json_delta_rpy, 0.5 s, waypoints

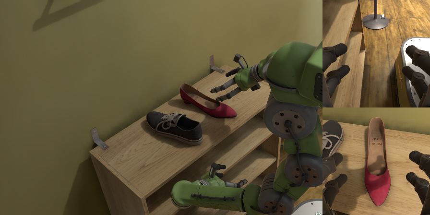R 524 -18 754, 78 24 -58, 29 -96 0, 96, tips 18 -56 147, 18 56 147, -18 56 146, -18 -56 146. L 357 126 496, 3 -90 -44, -100 -3 0, 85, tips 18 50 146, 18 -50 147, -18 -51 147, -18 51 147. Camera -340 809 1620, 67 -42 -61, -61 -78 -14

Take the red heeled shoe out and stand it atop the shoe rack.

{"right": {"position": {"x": -2.6, "y": -1.5, "z": 2.4}, "rotation": {"roll": -0.1, "pitch": 0.3, "yaw": -0.1}, "thumb": {"thumb_x": 0.0, "thumb_y": 0.1, "thumb_z": 0.0}, "index": {"index_x": 0.0, "index_y": 0.3, "index_z": 0.1}, "middle": {"middle_x": 0.0, "middle_y": 0.3, "middle_z": 0.2}, "ring": {"ring_x": 0.0, "ring_y": -0.4, "ring_z": 0.2}}, "left": {"position": {"x": 0.0, "y": -0.1, "z": -0.1}, "rotation": {"roll": 0.1, "pitch": 0.0, "yaw": 0.0}, "grip": 0.68, "thumb": {"thumb_x": 0.0, "thumb_y": 0.2, "thumb_z": 0.0}, "index": {"index_x": 0.0, "index_y": -0.4, "index_z": 0.0}, "middle": {"middle_x": 0.0, "middle_y": 0.3, "middle_z": -0.3}, "ring": {"ring_x": 0.0, "ring_y": -0.3, "ring_z": -0.3}}}
